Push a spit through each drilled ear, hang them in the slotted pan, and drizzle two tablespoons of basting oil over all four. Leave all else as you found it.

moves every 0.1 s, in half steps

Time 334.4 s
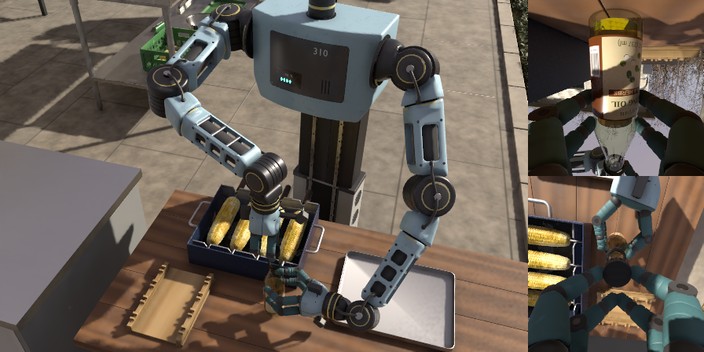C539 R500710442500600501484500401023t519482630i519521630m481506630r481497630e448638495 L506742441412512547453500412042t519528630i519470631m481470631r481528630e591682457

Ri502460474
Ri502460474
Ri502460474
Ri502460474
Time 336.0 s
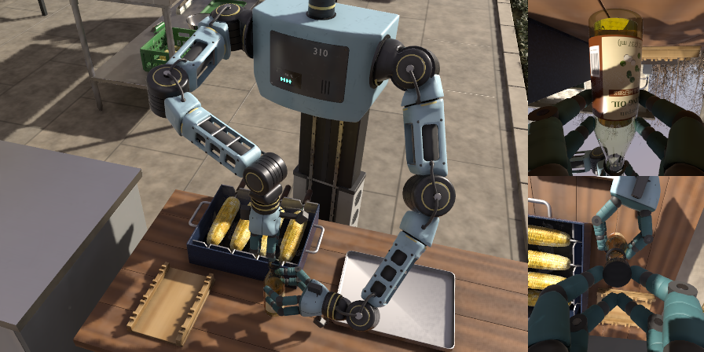C539 R500710442500600501484500401023t519482630i519521630m481506630r481497630e448638495 L506742441412512547453500412042t519528630i519470631m481470631r481528630e591682457

Ri502460474
Ri502460474
Ri502460475
Ri502460475
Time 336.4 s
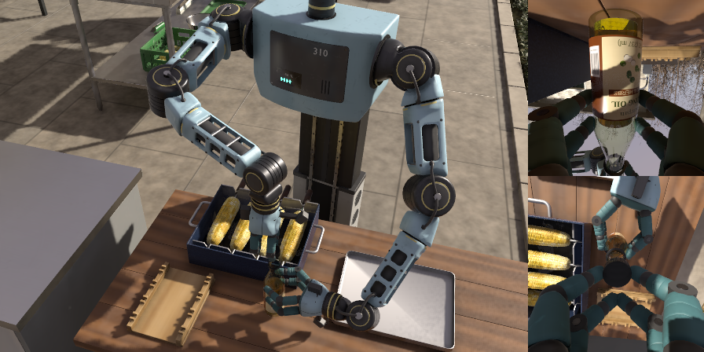C539 R500710442500600501484500401023t519482630i519521630m481506630r481497630e448638495 L506742441412512547453500412042t519528630i519470631m481470631r481528630e591682457

Ri502460475
Ri502460474
Ri502460474
Ri502460475
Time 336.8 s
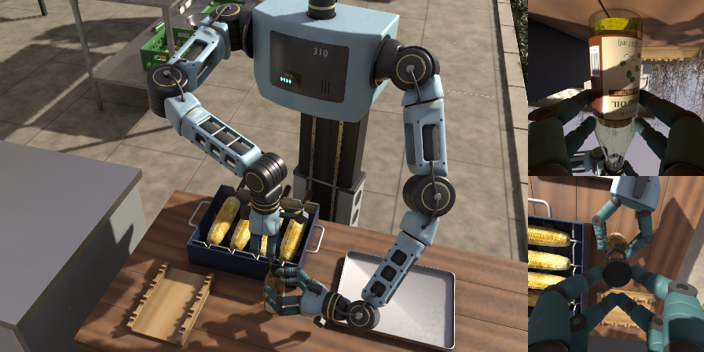C539 R500710442500600501484500401023t519482630i519521630m481506630r481497630e448638495 L506742441412512547453500412042t519528630i519470631m481470631r481528630e591682457

Ri502460475
Ri502460475
Ri502460474
Ri502460474
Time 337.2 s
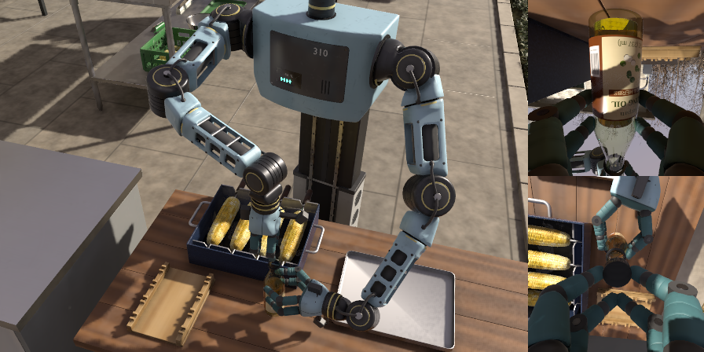C539 R500710442500600501484500401023t519482630i519521630m481506630r481497630e448638495 L506742441412512547453500412042t519528630i519470631m481470631r481528630e591682457

Ri502460475
Ri502460475
Ri502460475
Ri502460474
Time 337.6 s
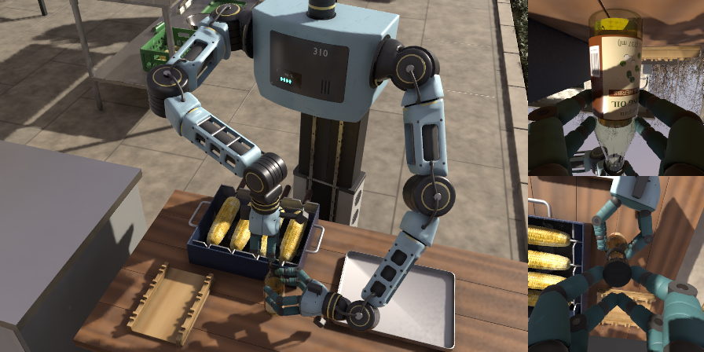C539 R500710442500600501484500401023t519482630i519521630m481506630r481497630e448638495 L506742441412512547453500412042t519528630i519470631m481470631r481528630e591682457

Ri502460474
Ri502460475
Ri502460475
Ri502460475
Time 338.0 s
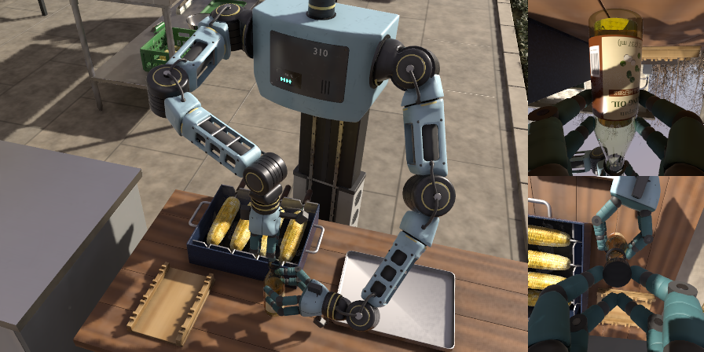C539 R500710442500600501484500401023t519482630i519521630m481506630r481497630e448638495 L506742441412512547453500412042t519528630i519470631m481470631r481528630e591682457

Ri502460474
Ri502460474
Ri502460475
Ri502460475
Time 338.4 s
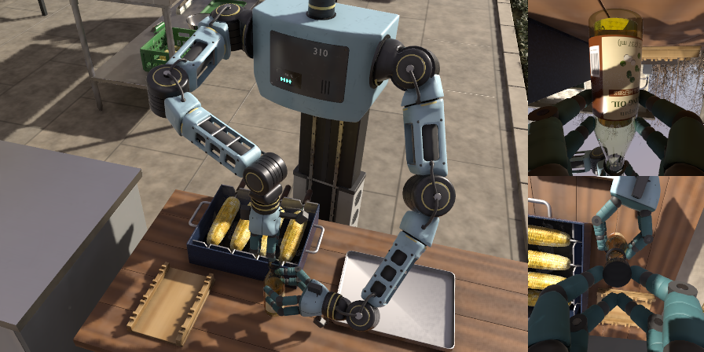C539 R500710442500600501484500401023t519482630i519521630m481506630r481497630e448638495 L506742441412512547453500412042t519528630i519470631m481470631r481528630e591682457

Ri502460475
Ri502460475
Ri502460475
Ri502460475
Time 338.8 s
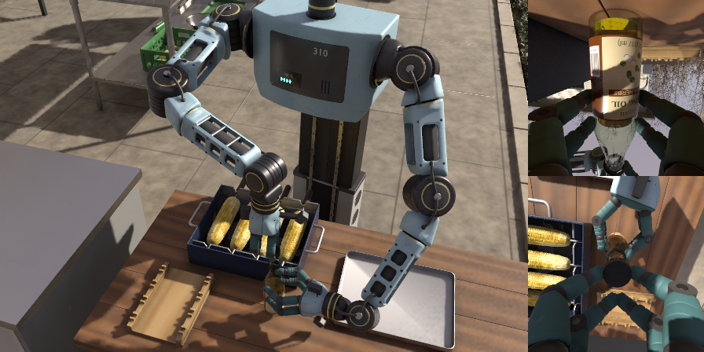C539 R500710442500600501484500401023t519482630i519521630m481506630r481497630e448638495 L506742441412512547453500412042t519528630i519470631m481470631r481528630e591682457

R502504506494500500500i502460475
R504512510480500504500i502460475
R506520516466500505500i502460475
R504524520456500507500i502460475
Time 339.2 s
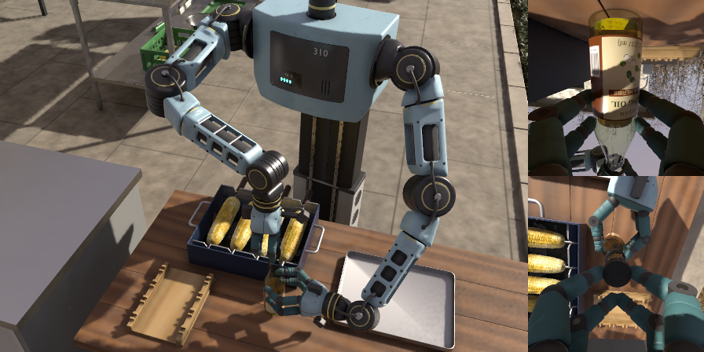C539 R501712443498600491484491402023t519482630i519521630m481506630r481497630e446638496 L506742441412512547453500412042t519528630i519470631m481470631r481528630e591682457

R504522520458500505500i502460475
R504518514468500503500i502460475
R502512508482500502500i502460475
R500506498492500502500i502460475
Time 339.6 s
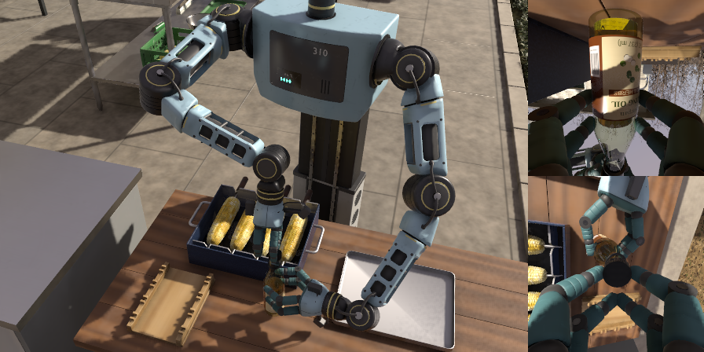C539 R501715445495596471485471406023t519482630i519521630m481506630r481497630e442638498 L506742441412512547453500412042t519528630i519470631m481470631r481528630e591682457

R498504494i502460475
R496500490500500500500i502460475
R496500490506500498500i502460475
R496500492516500498500i502460475
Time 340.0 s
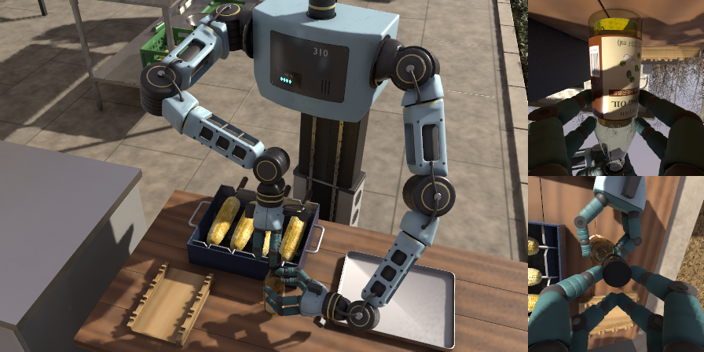C539 R501716443495596471485471406023t519482630i519521630m481506630r481497630e443638498 L506742441412512547453500412042t519528630i519470631m481470631r481528631e591682457

R498504494524500496500i502460475
R498506496532500495500i502460475 L500500504
R500508498534500495500i502460475
R500508500534500495500i502460475
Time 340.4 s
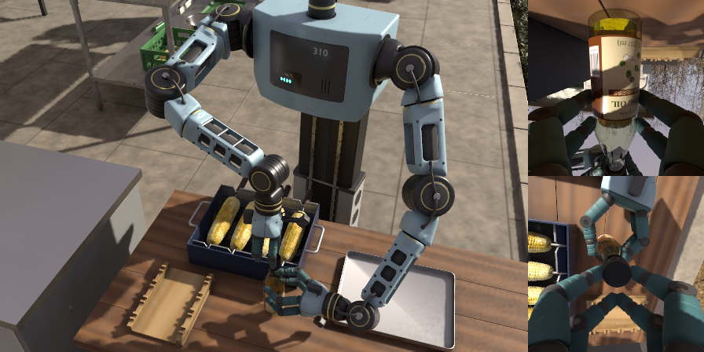C539 R501717442497599488484487402023t519482630i519521630m481506630r481497630e446639496 L506742441412512547453501412042t519528630i519470631m481470631r481528631e590682457

R500506504528500495500i502460475
R500504504518500496500i502460475
Ri502460475
Ri502460475
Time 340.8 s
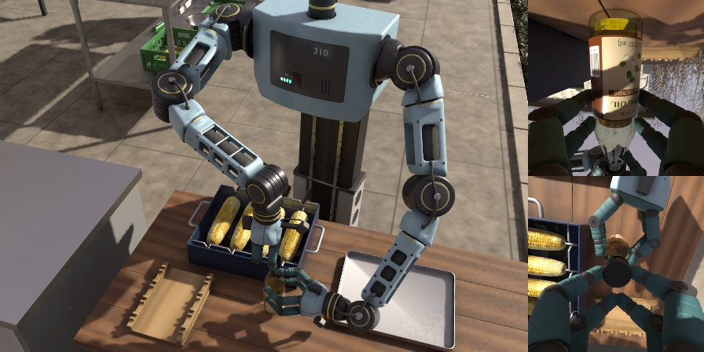C539 R501718443500600501484501401023t519482630i519521630m481506630r481497630e450641495 L506742441412512547453500412042t519528630i519470631m481470631r481528630e590682457

Ri502460475
Ri502460475
Ri502460475
Ri502460475
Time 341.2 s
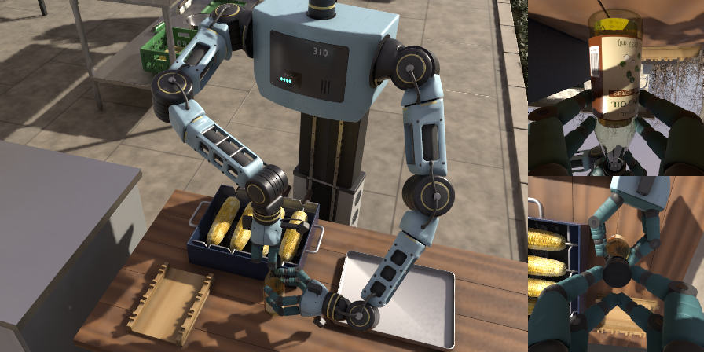C539 R501718443500600501484501401023t519482630i519521630m481506630r481497630e450641495 L506742441412512547453500412042t519528630i519470631m481470631r481528630e590682457

Ri502460475
Ri502460475
Ri502460475
R500500504500502500500i501460475
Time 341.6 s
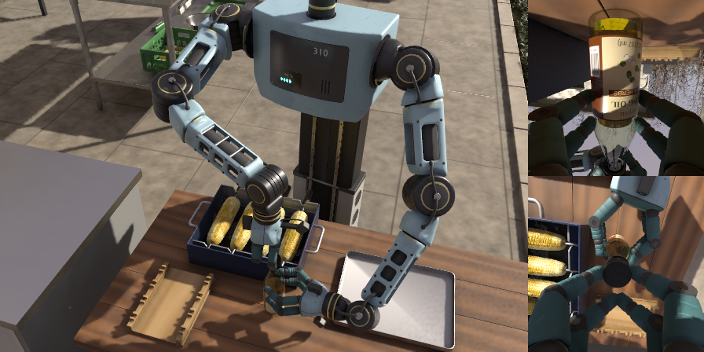C539 R501718443500600501484501401023t519482630i519521630m481506630r481497630e449641495 L506742441412512547453500412042t519528630i519470631m481470631r481528630e590682457

R500500506500522500500i501460475
R502500510500550500500i501460475
R506502516500584500500i501460475
R508502518500608500500i501460475
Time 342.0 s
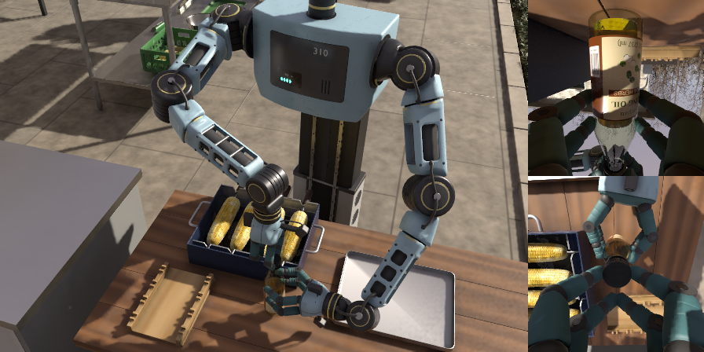C539 R502718444500600501461500408023t519482630i519521630m481506630r481497630e449641495 L506742441412512547453500412042t519528630i519470631m481470631r481528630e590682457

R512502518500622502500i501460475
R514500514500630502500i501460475
R518500512500632502500i501460475
R520502508500632500500i501460475
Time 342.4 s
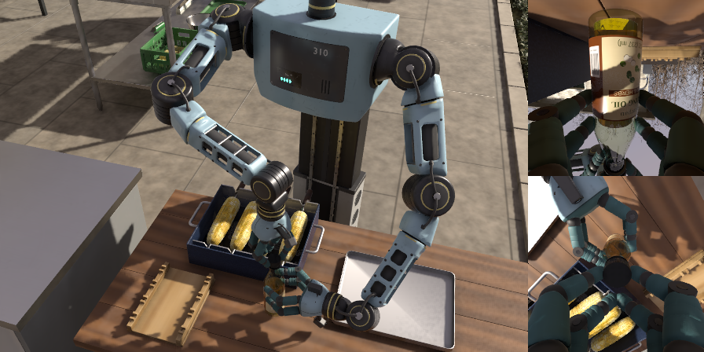C539 R504718446499600501409500458023t519482630i519521630m481506630r481497630e449643495 L506742441412512547453500412042t519528630i519470631m481470631r481528630e590682457

R520502504498632500500i501460475
R518502500498632500500i501460475
R518500498500632502500i501460475
R518500494500632500500i501460475
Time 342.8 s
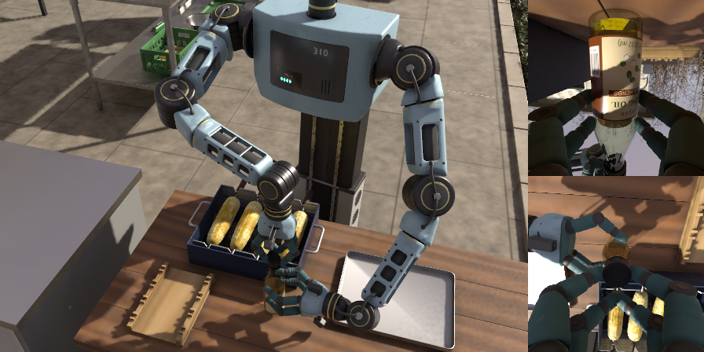C539 R507718446500600500406500533023t519482630i519521630m481506630r481497630e452646495 L506742441412512547453500412042t519528630i519470631m481470631r481528630e590682457

R516502490500632500500i501460475
R512502486500632500500i501460475
R508500486500632500500i501460475
R504500484500632502500i501460475
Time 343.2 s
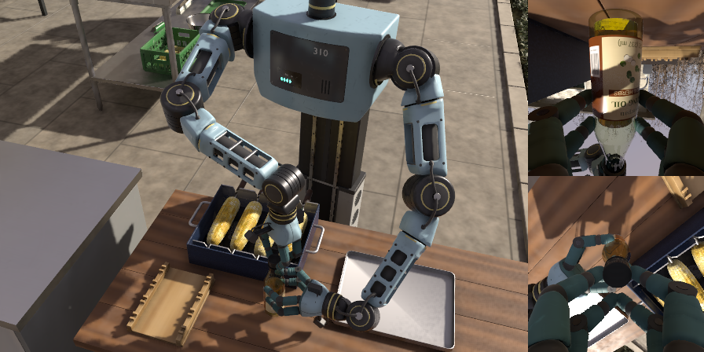C539 R510718443500600501456499590023t519482630i519521630m481506630r481497630e455648494 L506742441412512547453500412042t519528630i519470631m481470631r481528630e590682457

R500502484498632502500i501460475
R498502482498632502500i501460475
R494500484498630500500i501460475
R488500484500632500500
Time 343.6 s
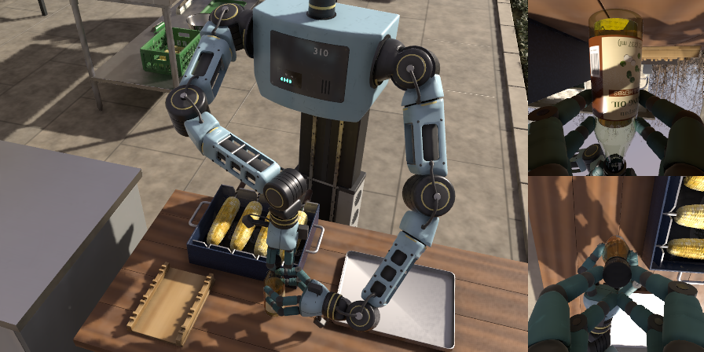C539 R510718440499600501531500595023t519482630i519521630m481506630r481497630e458650494 L506742441412512547453500412042t519528630i519470631m481470631r481528630e590682457

R486500488500632500500
R484500490498632500500
R482500494498626500500
R482500498498618500500
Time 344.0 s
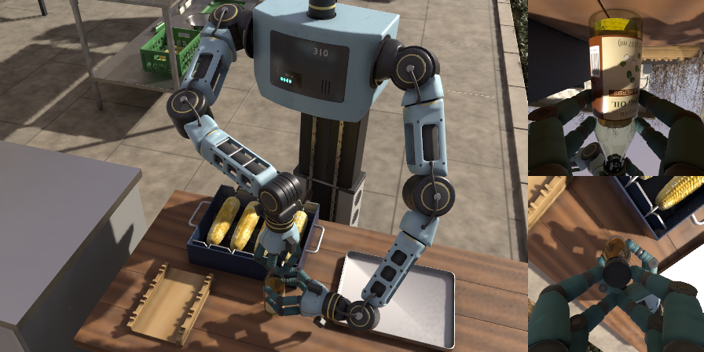C539 R508718437500600500589500546023t518482630i519521630m481506630r481497630e458652495 L506742441412512547453500412042t519528630i519470631m481470631r481528630e590682457

R482500500500608502500
R484500502500598502500
R486500504500588500500
R486500506498576500500
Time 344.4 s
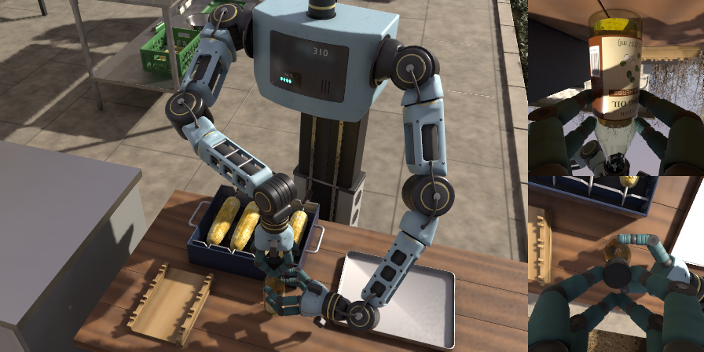C539 R505719437499600501599501488023t518482630i519521630m481506630r481497630e457654496 L506742441413512547453500412042t519528630i519470631m481470631r481528630e590682457

R490500504498552500500
R494500504500528500500
hold
hold
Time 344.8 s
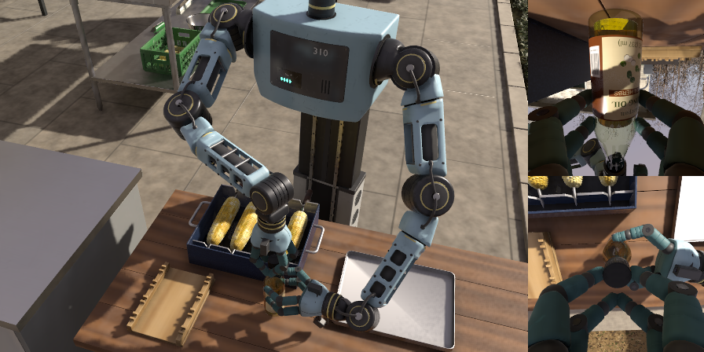C539 R504719437500600501594500466023t518482630i519521630m481506630r481497630e456655497 L506742441413512547452500412042t519528630i519470631m481470631r481528631e590682457

hold
hold
R498494504500500500500 L500496502500500500500
hold
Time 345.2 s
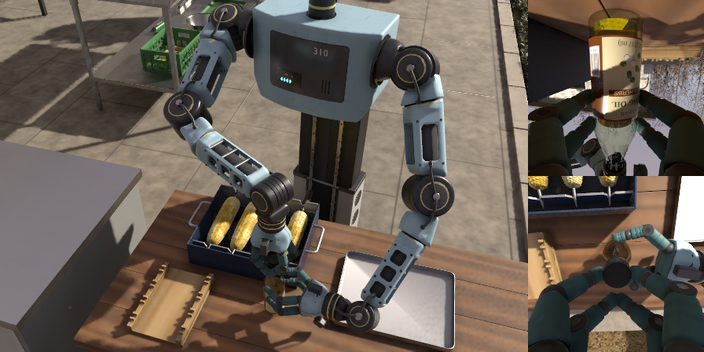C539 R504719437500600501594500467023t518482630i519521630m481506630r481497630e456655497 L506742441413512548452500412042t519528630i519470631m481470631r481528631e590682457

hold
L500498504
hold
R500494504500500500500 L500496504500500500500
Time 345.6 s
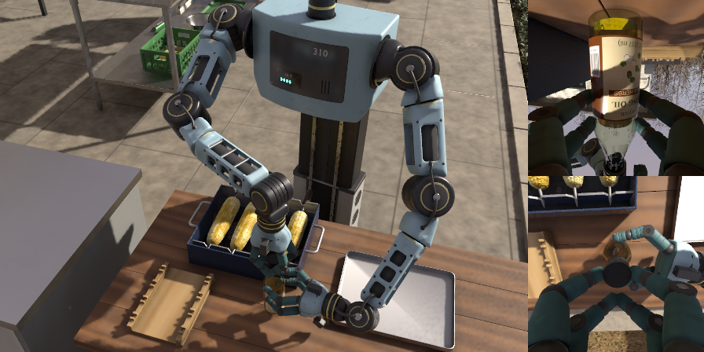C539 R504718437500600501594500467023t518482630i519521630m481506630r481497630e456655497 L506742441413512548452500412042t519528630i519470631m481470631r481528631e590682457

Rm500464470r500536468
Rm500465470
Rr500535468
Rm500466470
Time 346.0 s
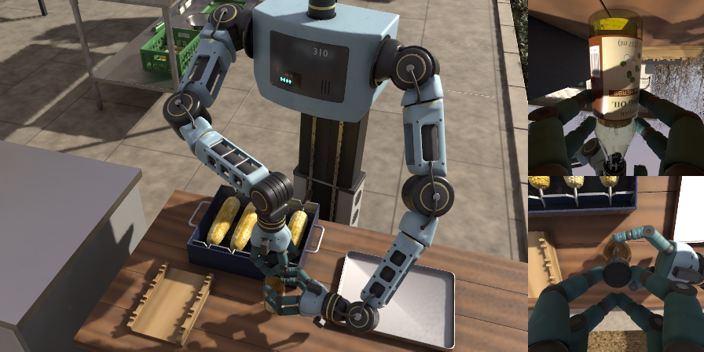C539 R504718437500600501595500467023t518482630i519521630m481506630r481497630e456655497 L506742441414512549451500413042t519528630i519470631m481470631r481528631e590681457

R500500504t501518493i500472487m500477483r500523482 L500500504t500480494i500533488m500533488r500469488
Rt500504499i500493498m500497497r500503497 Lt500495499i500508499m500508499r500492499
Rt500499500i500502500m500506501r500493501 Lt500502500i500498500m500498500r500502500
Rt500497500i500503500m500509501r500491501 Lt500503500i500496500m500496500r500503500
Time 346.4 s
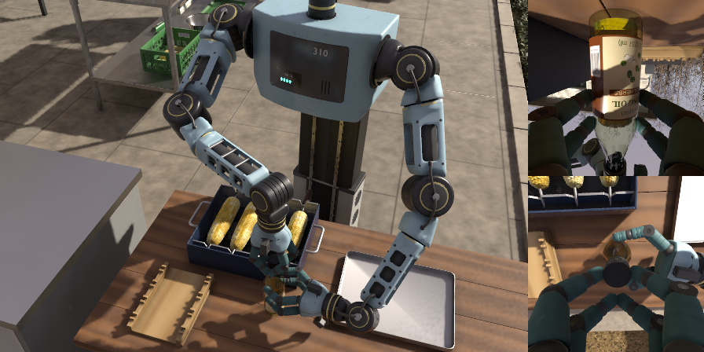C539 R504718437500600501595500467026t517480630i519523630m481508629r481494629e456655497 L506742441413512549451500413045t519530630i519469631m481468631r481530631e590682457

Rt500494500i500506500m500513501r500487501 Lt500506500i500494500m500494500r500507500
Rt501488500i500512500m500520501r500477501 Lt500511501i500490500m500490500r500512500
Rt501491501i500508501r500481501 Lt500509501i500492500m500492500r500509500
Rt501498500i500502500 Li500495500m500496500
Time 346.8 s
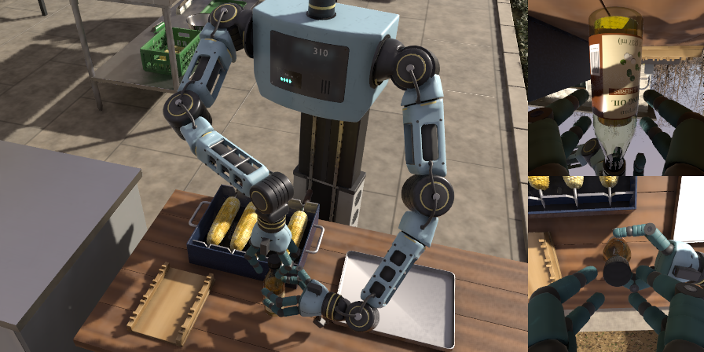C539 R504718437500600501594500467045t518470631i519532631m481526631r481475631e456655497 L506742441413512548452500413064t519540631i519460631m481460631r481539631e590682457

Rt500502500i500496500r500495500 Lt500501500i500499500
Ri500496500m500501500r500499500
hold
Rr500501500
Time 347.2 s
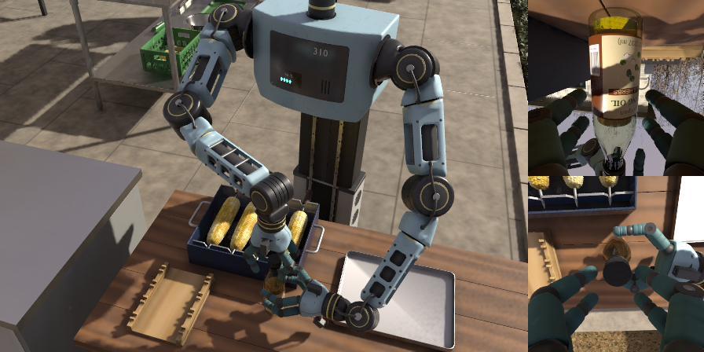C539 R504718437500600501594500467041t518472631i519529631m481530631r481470631e456655497 L506742441413512548452500413066t519541631i519459631m481459631r481541631e590682457

R498498504t500490501i500509501m500509501r500491500 L506498500t500509500i500492500m500492500r500509500
R498492502498502500500 L520498492500498500500t500512500i500488500m500488500r500512500
R500482502t500492500i500508500m500508500 L538494481
R500464502m500503500r500497500 L555488473
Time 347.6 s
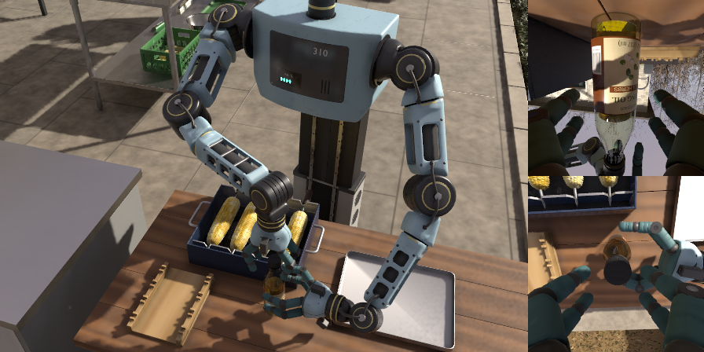C539 R504717437500600501594500466057t518463632i519536632m481537631r481463631e456655497 L509742440413512548452501412085t519551631i519450631m481450631r481550631e591681457

R500448504 L563478469
R498434504 L569466467
R500426504 L571454465
R500422504 L573444463
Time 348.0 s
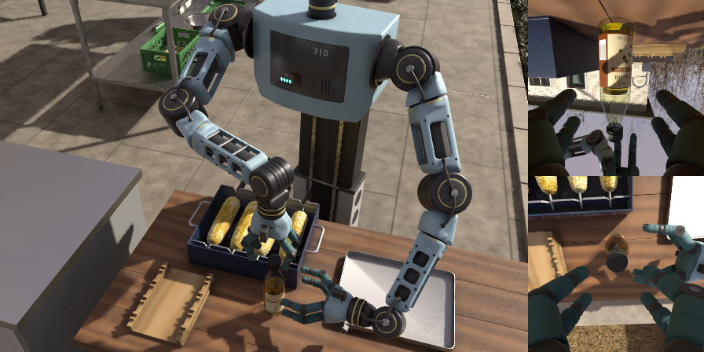C539 R504707437500600500594500466059t518462631i519538631m481538631r481462631e454651496 L520737434413512547453500412089t519552631i519447631m481447631r481552631e599678455

R498428504 L567446467
R498452504 L544462481
R498478504 L520482492
hold
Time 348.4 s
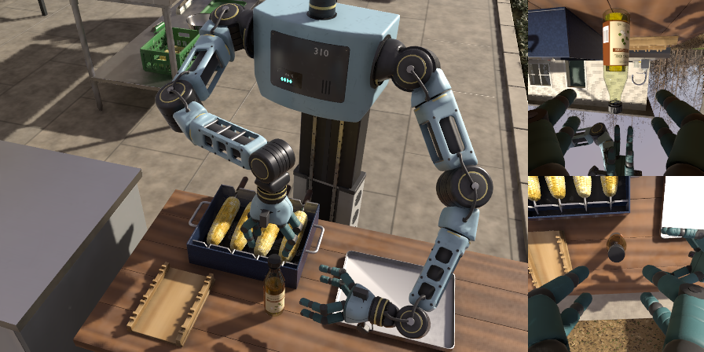C539 R504698437500600500594500466059t518462631i519538631m481538631r481462631e453647495 L529730429413512547452501412089t519553631i519447631m481447631r481552631e607674454

R498498502
hold
hold
hold
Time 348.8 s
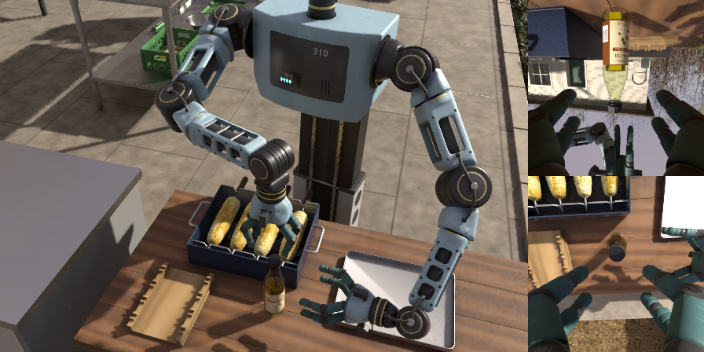C539 R504698437500600500594500466059t518462631i519538631m481538631r481462631e453647495 L529730429413512547452501412089t519553631i519447631m481447631r481552631e606674454

R500500504
L498496504
hold
hold
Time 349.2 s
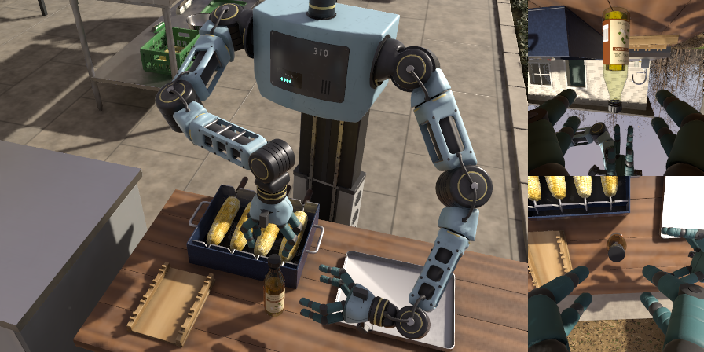C539 R504698437500600500594500466059t518462631i519538631m481538631r481462631e453647495 L529730429413512547452501412089t519553631i519447631m481447631r481552631e607674454

hold
hold
hold
hold
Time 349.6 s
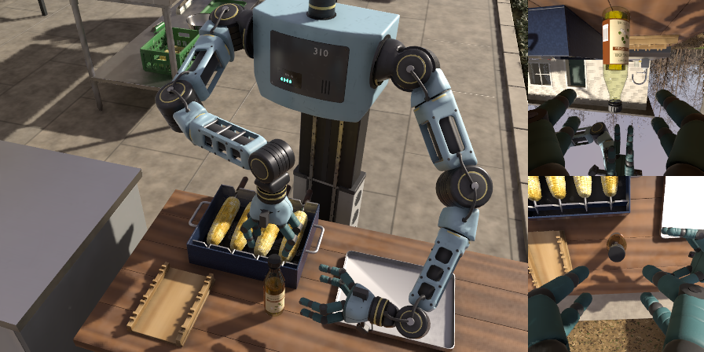C539 R504698437500600500594500466059t518462631i519538631m481538631r481462631e453647495 L529730429413512547452501412089t519553631i519447631m481447631r481552631e607674454

hold
hold
hold
hold
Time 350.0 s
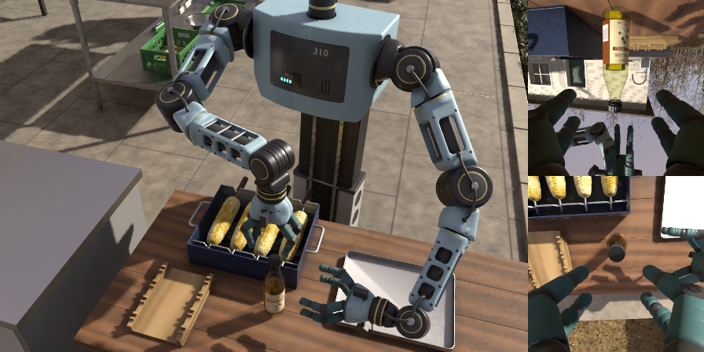C539 R504698437500600500594500466059t518462631i519538631m481538631r481462631e453647495 L529730429413512547452501412089t519553631i519447631m481447631r481552631e607674454

hold
hold
hold
hold
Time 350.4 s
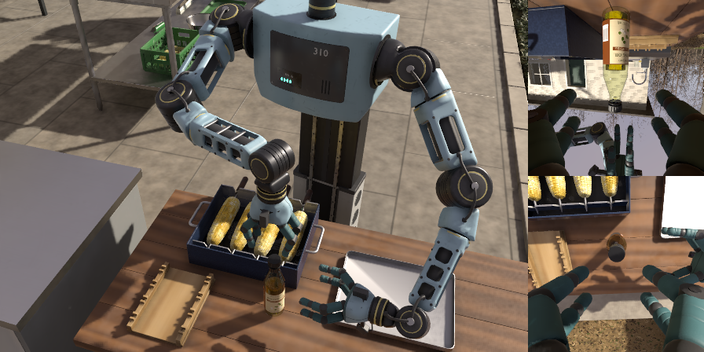C539 R504698437500600500594500466059t518462631i519538631m481538631r481462631e453647495 L529730429413512547452501412089t519553631i519447631m481447631r481552631e607674454

hold
hold
hold
hold
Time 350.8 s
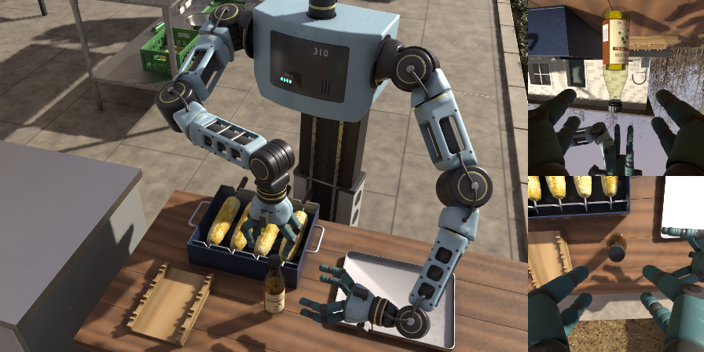C539 R504698437500600500594500466059t518462631i519538631m481538631r481462631e453647495 L529730429413512547452501412089t519553631i519447631m481447631r481552631e607674454

hold
hold
hold
hold
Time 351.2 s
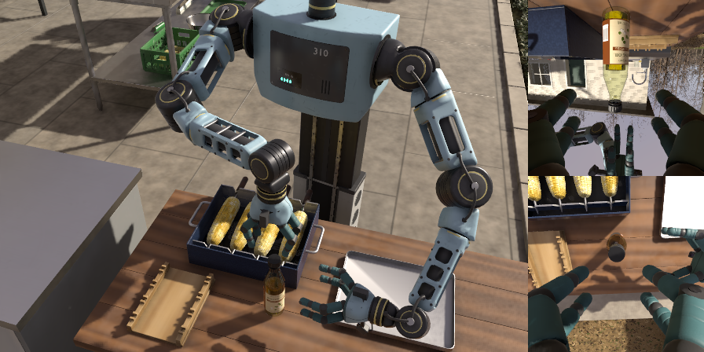C539 R504698437500600500594500466059t518462631i519538631m481538631r481462631e453647495 L529730429413512547452501412089t519553631i519447631m481447631r481552631e607674454

hold
hold
hold
hold
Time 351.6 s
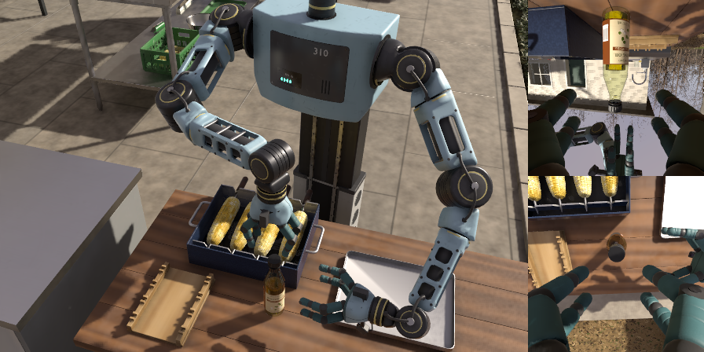C539 R504698437500600500594500466059t518462631i519538631m481538631r481462631e453647495 L529730429413512547452501412089t519553631i519447631m481447631r481552631e607674454

done
